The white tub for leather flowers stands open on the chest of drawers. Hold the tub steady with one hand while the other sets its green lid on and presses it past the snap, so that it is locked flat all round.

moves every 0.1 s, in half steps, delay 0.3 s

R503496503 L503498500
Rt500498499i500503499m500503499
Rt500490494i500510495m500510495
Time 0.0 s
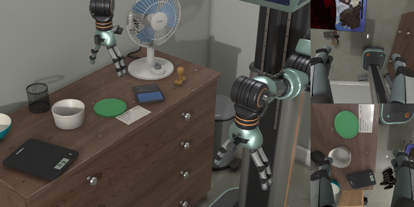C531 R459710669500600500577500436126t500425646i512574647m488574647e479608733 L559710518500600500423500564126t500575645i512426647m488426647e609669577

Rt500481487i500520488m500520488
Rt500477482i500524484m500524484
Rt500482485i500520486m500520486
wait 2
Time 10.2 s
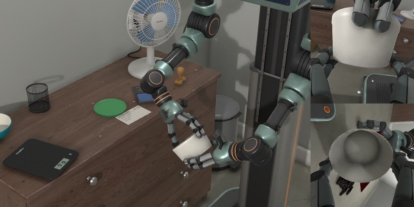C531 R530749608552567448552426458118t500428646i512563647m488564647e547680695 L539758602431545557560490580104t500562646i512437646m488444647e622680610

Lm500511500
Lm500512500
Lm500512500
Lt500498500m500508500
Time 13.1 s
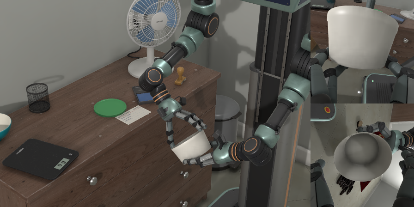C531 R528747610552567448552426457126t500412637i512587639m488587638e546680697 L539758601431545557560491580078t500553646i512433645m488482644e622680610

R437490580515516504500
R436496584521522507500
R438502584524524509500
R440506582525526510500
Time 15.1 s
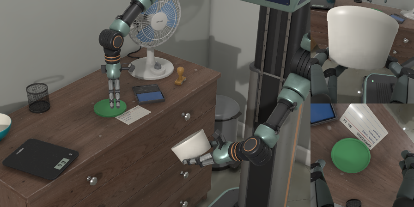C531 R462753691502600497503497400126t500412637i512587639m488587638e509650738 L539758602431545557560491580078t500553645i512433645m488482644e622680610

R495520512
R498510506
R502504504
hold
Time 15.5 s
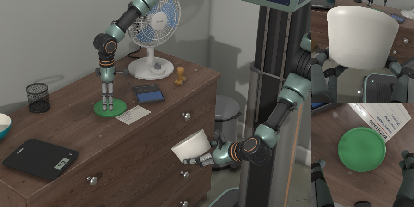C531 R456760697501600500500500400126t500412637i512587639m488587638e509654733 L539758602431545557560491580078t500553645i512433645m488482644e622680610

hold
Lt500476499m500500501
hold
hold
R503496500
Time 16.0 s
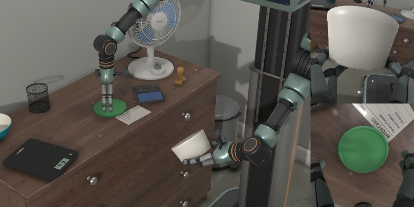C531 R456762698501600500501500400126t500412637i512587639m488587638e509656732 L539758602431545557560491580078t500553645i512433645m488482644e622680610

hold
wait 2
R504502498
R505508497
R507518495499500502500
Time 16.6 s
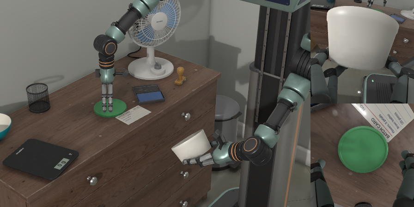C531 R456761698501600500501500400126t500412637i512587639m488587638e509655732 L539758602431545557560491580078t500553645i512433645m488482644e622680610

R504524495
R504526498499500502500
R503524500t500503502i500495503m500497502
R503518500t500511507i500487507m500489507
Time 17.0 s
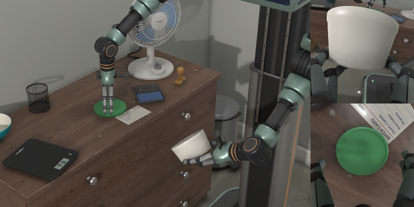C531 R456764697500600499501499400126t500412637i512587639m488587638e510657731 L539758602431545557560491580078t500553645i512433645m488482644e622680610

R502510501i500488507m500489507
Rt500510506i500489505m500489506
R503498500t500509503i500490502m500489503
Rt500509502m500489502
